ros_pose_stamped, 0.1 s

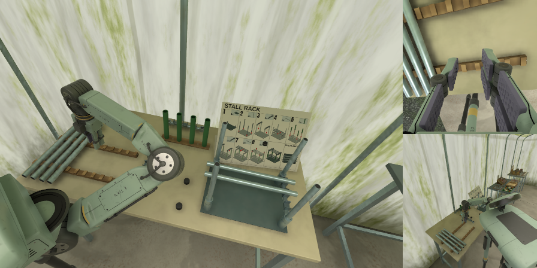R 461 245 171, -2 14 -99, 32 -94 -14, 32. Base. Camera 312 -408 781, 57 44 -70, 67 -74 9
pose: {position: {x: 0.4614, y: 0.2452, z: 0.1711}, orientation: {x: -0.984, y: -0.164, z: -0.002, w: 0.069}}
gripper: {position: 0.0318}
base: {forward: 0.0000, left: 0.0000, turn_left: 0.000}

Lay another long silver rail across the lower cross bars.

pose: {position: {x: 0.4360, y: 0.2857, z: 0.1450}, orientation: {x: -0.980, y: -0.194, z: -0.003, w: 0.047}}
